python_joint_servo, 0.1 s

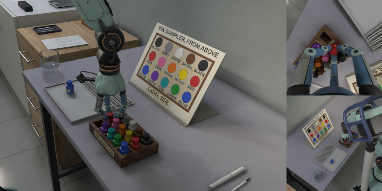R joints -7 40 104 -3 29 -34, 471 63 806, 0 -1 -100, 72 70 -1, 17, tips 0 -17 147, 13 8 147, -15 8 147. Torso joints 274. Base. Camera 479 -731 1343, 10 86 -51, 100 -9 4
arm.servo_j([-0.129, 0.695, 1.809, -0.056, 0.501, -0.596])
arm.gripper.move(0.017)
arm.move_thumb(0.000, -0.017, 0.147)
arm.move_index(0.013, 0.008, 0.147)
arm.move_middle(-0.015, 0.008, 0.147)
torso.move(0.274)
base.move(0.000, 0.000, 0.000)

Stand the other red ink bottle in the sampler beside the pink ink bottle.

arm.servo_j([-0.130, 0.674, 1.814, -0.054, 0.516, -0.598])
arm.gripper.move(0.025)
arm.move_thumb(0.000, -0.022, 0.147)
arm.move_index(0.017, 0.010, 0.147)
arm.move_middle(-0.019, 0.010, 0.147)
